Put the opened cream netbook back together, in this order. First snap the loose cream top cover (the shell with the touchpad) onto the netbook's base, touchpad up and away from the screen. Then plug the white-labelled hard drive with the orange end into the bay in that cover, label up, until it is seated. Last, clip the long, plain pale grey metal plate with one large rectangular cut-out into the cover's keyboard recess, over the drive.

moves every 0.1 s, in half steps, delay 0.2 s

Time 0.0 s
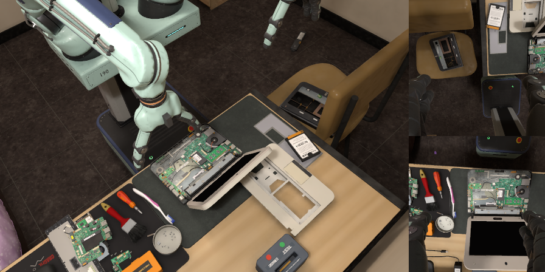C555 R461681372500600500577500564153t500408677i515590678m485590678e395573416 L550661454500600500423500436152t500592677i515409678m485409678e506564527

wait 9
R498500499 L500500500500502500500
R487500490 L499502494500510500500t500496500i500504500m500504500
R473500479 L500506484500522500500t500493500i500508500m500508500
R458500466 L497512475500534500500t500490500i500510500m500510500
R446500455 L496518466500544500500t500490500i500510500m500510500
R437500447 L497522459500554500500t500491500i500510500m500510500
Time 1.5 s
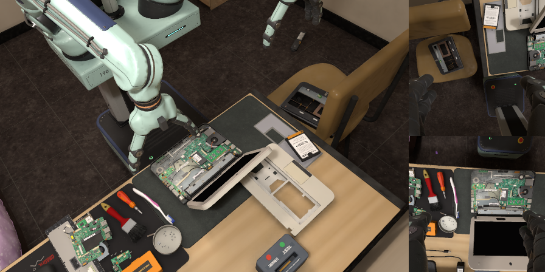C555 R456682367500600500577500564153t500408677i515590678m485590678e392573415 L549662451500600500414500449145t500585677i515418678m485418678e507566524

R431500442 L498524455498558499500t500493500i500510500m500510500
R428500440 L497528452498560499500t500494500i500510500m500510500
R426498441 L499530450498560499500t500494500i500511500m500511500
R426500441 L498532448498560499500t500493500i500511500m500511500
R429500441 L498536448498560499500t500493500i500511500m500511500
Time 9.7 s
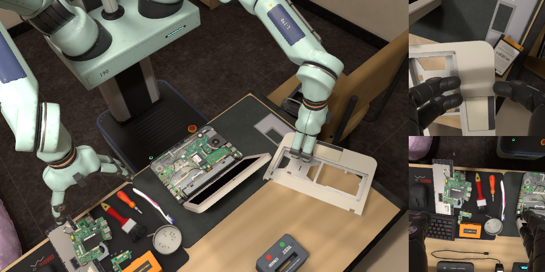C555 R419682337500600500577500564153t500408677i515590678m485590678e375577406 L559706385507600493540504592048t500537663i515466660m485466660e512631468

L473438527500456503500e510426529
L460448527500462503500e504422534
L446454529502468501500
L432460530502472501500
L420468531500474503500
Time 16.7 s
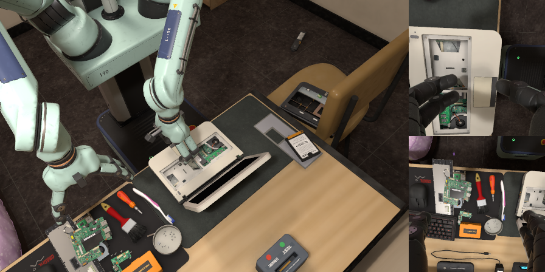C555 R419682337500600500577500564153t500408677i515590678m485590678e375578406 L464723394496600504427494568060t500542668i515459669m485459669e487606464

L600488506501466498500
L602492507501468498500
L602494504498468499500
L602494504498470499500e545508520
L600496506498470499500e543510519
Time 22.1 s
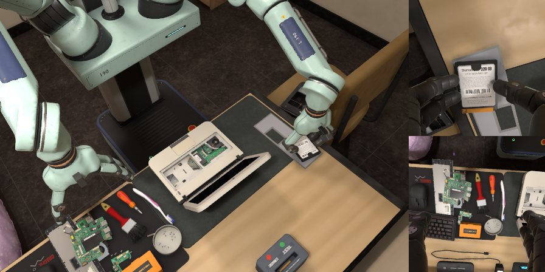C555 R419681337500600500577500564153t500408677i515590678m485590678e375578406 L562734399500600500410499457051t500537667i515463668m485463668e518638472

L491470493t500497498i500503498m500503498
L489466491t500502496i500499496m500499496
L489466491t500500493i500502493m500502493
L492478497m500501494
Lt500499497i500503497m500503497
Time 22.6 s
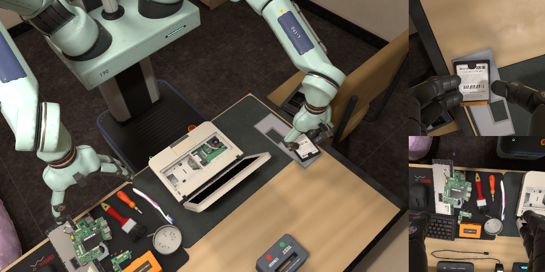C555 R419681337500600500577500564153t500408677i515590678m485590678e375577406 L560727397500600499410500457047t500535663i515465665m485465665e517633471

Lt500499499i500503499m500503499
Lt500498500i500504500m500504500
Lt500498500
Li500499500m500500499
L503504502t500503500i500495500m500495500
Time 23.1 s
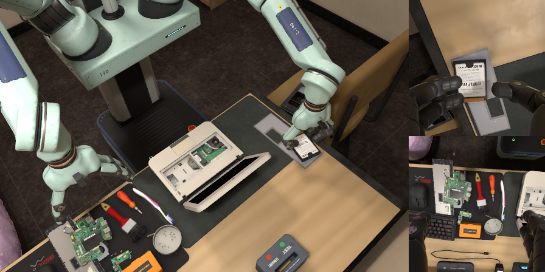C555 R419681337500600500577500564153t500408677i515590678m485590678e375577406 L560725397500600500410500457041t500533658i515470660m485470660e517633471

L506510505t500507505i500492505m500492505
L508512506t500510511i500490510m500490510
L509514507t500509512i500491512m500490512
L508514506m500495508
L506514505t500502504m500498504
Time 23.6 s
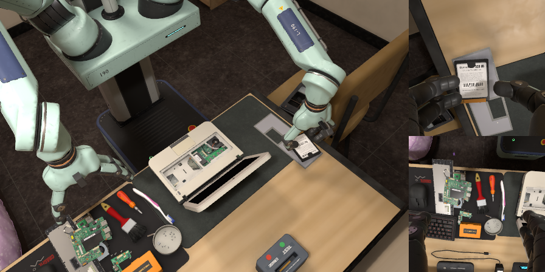C555 R419681337500600500577500564153t500408677i515590678m485590678e375577406 L561727398500600500410500457058t500541666i515460668m485461667e518634472

L505512504t500504503
L503512502t500499499i500501498m500501498
L503514502t500496495i500503496m500503496
L503514502
L502516501
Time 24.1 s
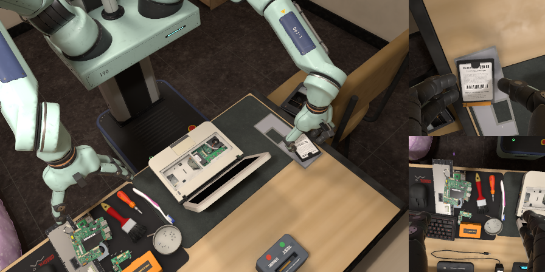C555 R419681337500600500577500564153t500408677i515590678m485590678e375577406 L562731399500600500410499457065t500545672i515458672m485458672e518636472

L500516500m500500499
L500514500
L500512500
L500510500
L500508500
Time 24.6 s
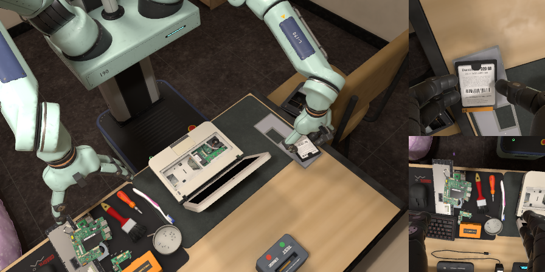C555 R419682337500600500577500564153t500408677i515590678m485590678e375577406 L563735399500600500410499457059t500541668i515460669m485460669e518639472

L500508500t500501500
hold
Lt500498501i500501500m500502500
L500508500t500496500i500503499m500503499
hold
Li500503500
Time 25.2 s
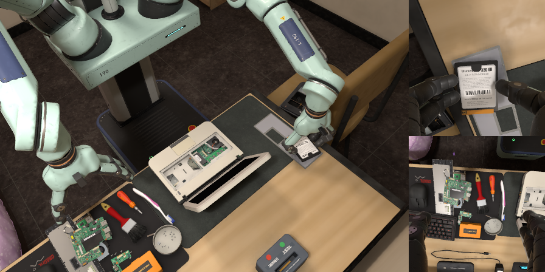C555 R419681337500600500577500564153t500408677i515590678m485590678e375577406 L563736399500600499410500457059t500541668i515460669m485460669e518640472

hold
hold
L499506502m500503500
hold
L500504500
hold
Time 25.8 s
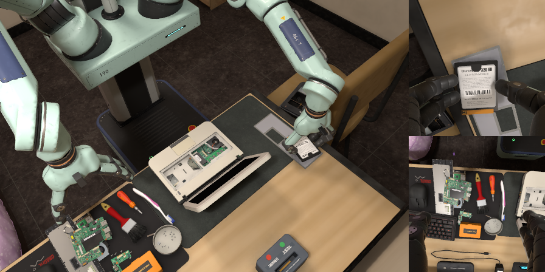C555 R419681337500600500577500564153t500408677i515590678m485590678e375578406 L563736399500600499410499457058t500541668i515460669m485460668e518640472

hold
Lt500496499i500503499m500503499
L499502502
hold
hold
L500504500t500497499
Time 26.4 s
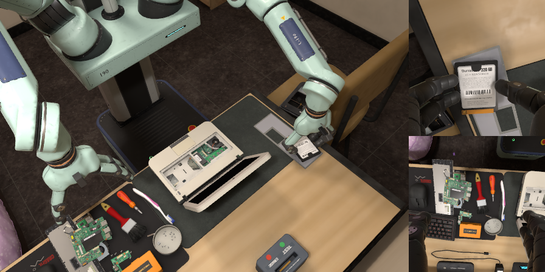C555 R419681337500600500577500564153t500408677i515590678m485590678e375577406 L563736399500600499410499457057t500540667i515461668m485462668e518639472

Lt500496499i500503499
Lt500496499m500503499
Lt500496499i500504499
Lt500495498i500504498m500504498
Lm500505498
L499502502t500494498i500505498
Lt500493498m500506498
L500500500i500506498
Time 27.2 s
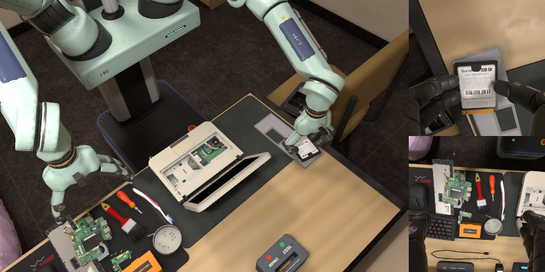C555 R419681337500600500577500564153t500408677i515590678m485590678e375578406 L563736399499600499410499457054t500538666i515462667m485462667e518639472

Lt500492497i500507498m500507498
hold
Lt500490496i500507497m500508497
hold
Lt500489496i500508497
hold
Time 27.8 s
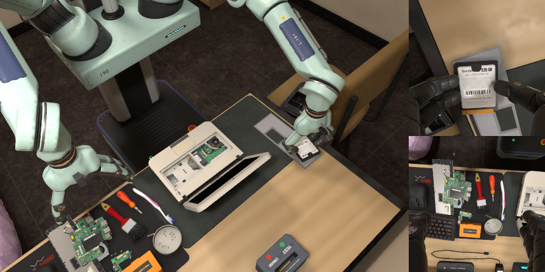C555 R419681337500600500577500564153t500408677i515590678m485590678e375577406 L563736399500600500410499457054t500539666i515463666m485462666e518640472

L500498500t500487495i500509497m500510497
hold
L500496500t500486495i500510497
L500494500
L498492499t500485494i500511497m500512496
L497488498
L495482496t500483493i500512496
L494474495
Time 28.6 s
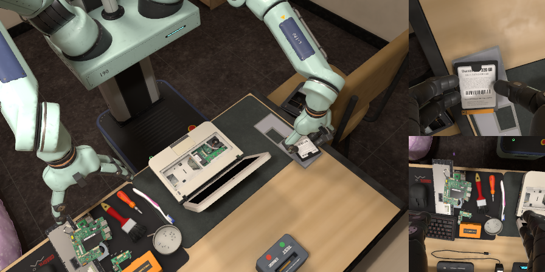C555 R419681337500600500577500564153t500408677i515590678m485590678e375577406 L562734399500600500410499457054t500539666i515463666m485462666e518638472

L492468494t500482493i500513496m500513496
L489466494
L488466493t500481492i500514496m500514495
L494478495
L498492499t500480491i500515495m500515495
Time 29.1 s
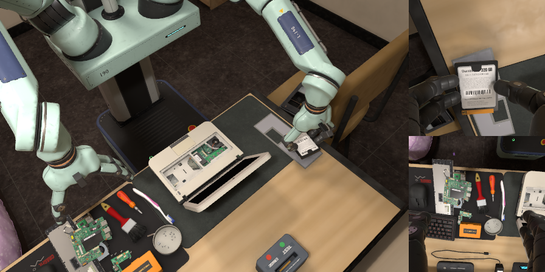C555 R419682337500600500577500564153t500408677i515590678m485590678e375578406 L560727397500600499410500457054t500539666i515463666m485462666e517633471

hold
Lt500478491i500516495m500516495
L497498500
L485492506500506500500t500477490i500517495m500517494
L468484511501514498500
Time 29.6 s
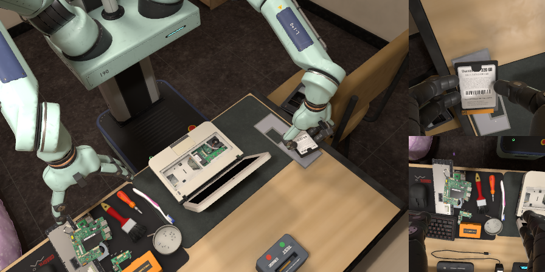C555 R419681337500600500577500564153t500408677i515590678m485590678e375577406 L560725397500600500410500457054t500539666i515463666m485463666e516632471

L446474516501520498500t500476489i500518494m500518494
L428472520500526500500
L414472518500532500500
L405474514500536500500
L398478506502536501500e476444511
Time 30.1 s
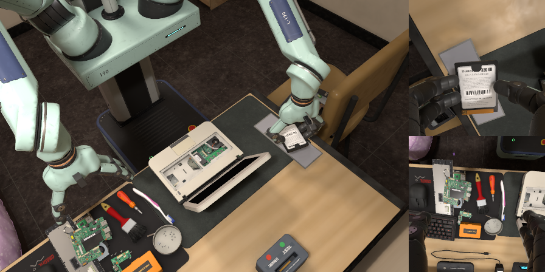C555 R419682337500600500577500564153t500408677i515590678m485590678e375578406 L547720401501600500404501473054t500539666i515463666m485463666e514612476

L398482500503536500500e473458504
L397490495503536500500
L396494489502536501500
L396500483500536500500
L398502480500536500500
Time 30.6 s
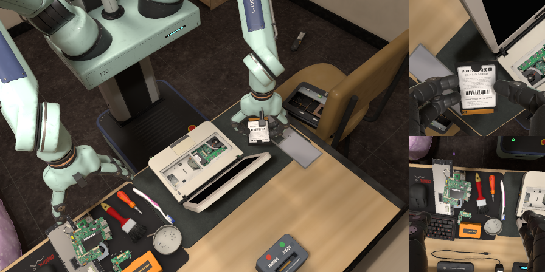C555 R419682337500600500577500564153t500408677i515590678m485590678e375577406 L519716401502600500400502507054t500539666i515463666m485463666e505601476

L399506476500536500500
L400510472500536500500
L404516467500536500500
L405518462500538500500
L407520459500538500500
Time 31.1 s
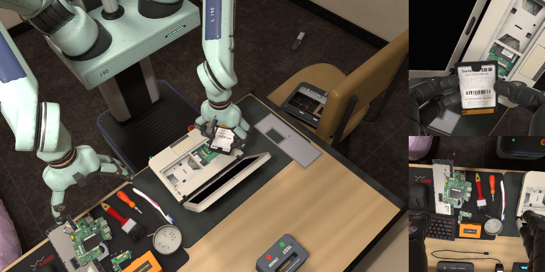C555 R419682337500600500577500564153t500408677i515590678m485590678e375577406 L492717394502600499409502541054t500539666i515463666m485463666e493601469

L411522457500538500500
L421524458500536500500e461546466
L433524459497534500500
L449520467497528500500
L465514477500520500500
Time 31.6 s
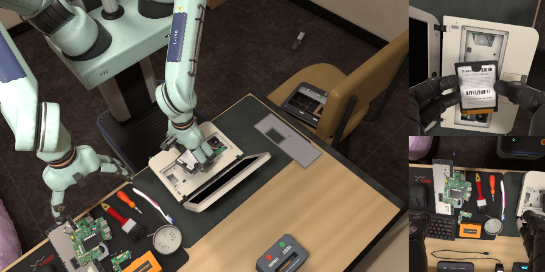C555 R419682336500600500577500564153t500408677i515590678m485590678e375578406 L468724383502600499428502570054t500539666i515463666m485463666e481612459

L482506488500510500500
hold
L503498500497500500500
hold
hold
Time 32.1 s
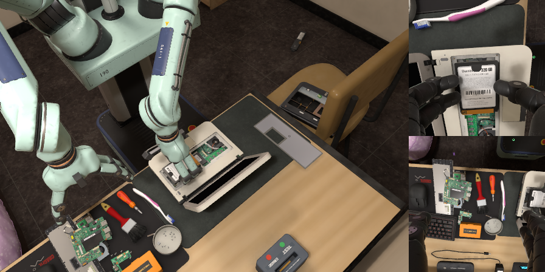C555 R419682337500600500577500564153t500408677i515590678m485590678e375578406 L462726378502600499438502578054t500539666i515463666m485463666e478616457

L498510499
L498518499
L500518500
L501512498498500499500t500475488i500518495
L500508500
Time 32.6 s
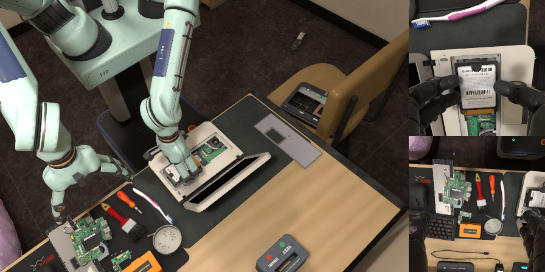C555 R419682336500600500577500564153t500408677i515590678m485590678e375578406 L462729378502600498438503578054t500539666i515463666m485463666e478618456

L499506502
L502506501502500501500
L502506501505500504500
L500504500506500505500
L498504499505500504500
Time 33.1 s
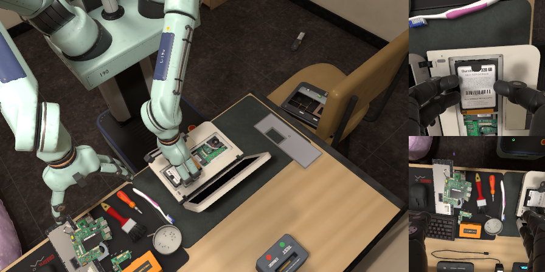C555 R419681337500600500577500564153t500408677i515590678m485590678e375578406 L462731378502600498438502578054t500538666i515462667m485462666e478620455

L501502498503500502500
L502502501
hold
hold
Lt500487495i500509498m500509498
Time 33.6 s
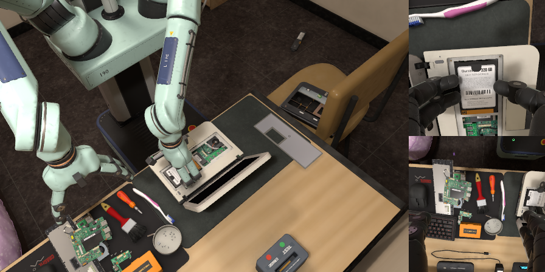C555 R419681337500600500577500564153t500408677i515590678m485590678e375578406 L462732378499600501438498578053t500538666i515462667m485462666e478622455

Lt500500501i500501500m500501500
Lt500501501i500499501m500499501
L500498500t500500501i500499502m500499502
L500498500t500501502i500498503m500498503
L501496498
L501492498
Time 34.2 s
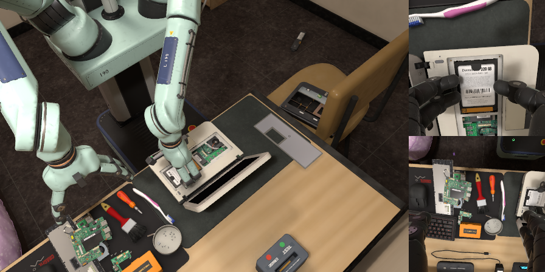C555 R419681337500600500577500564153t500408677i515590678m485590678e375578406 L462731378499600502438498578054t500539667i515462668m485462668e478622455

L501488498i500498501m500498501
L495488509503500502500
L487490526509500507500t500502500i500499500m500499500
L483492538513500510500
L482492539514500511500
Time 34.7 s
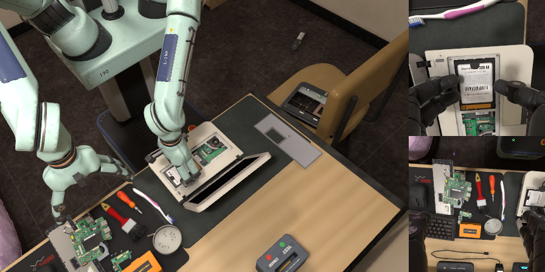C555 R419681337500600500577500564153t500408677i515590678m485590678e375578406 L461729381497600505438494578057t500540668i515460670m485460670e479620456

L485498532513500510500
L493510515i500499500
L498520503
L500522500
L500522500i500499500m500499500
